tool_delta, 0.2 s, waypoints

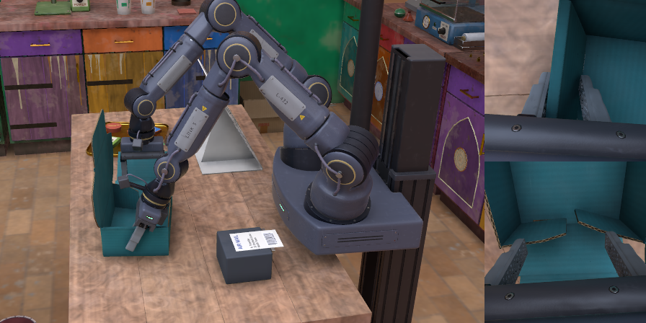R -249 834 1596, 1 100 0, -99 0 -11, 88. L -252 888 1371, -45 89 -8, -11 4 99, 31. Base. Camera 923, 1 44 90, 100 -2 0

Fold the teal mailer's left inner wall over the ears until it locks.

R500500505500500500501 L495493507507499502487 B500500500
